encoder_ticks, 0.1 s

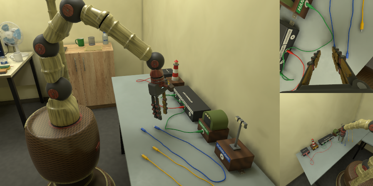R joints 0 -4 39 93 0 45 -142, 567 3 881, 13 0 -99, -61 -79 -8, 44. Torso joints 60. Base. Camera 585 -881 1452, -13 88 -46, 99 14 -1
2048,1999,2486,3109,2053,2557,432,44,60,0,0,2048

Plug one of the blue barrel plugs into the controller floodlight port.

2087,2055,2472,3066,2044,2618,359,44,60,0,0,2048
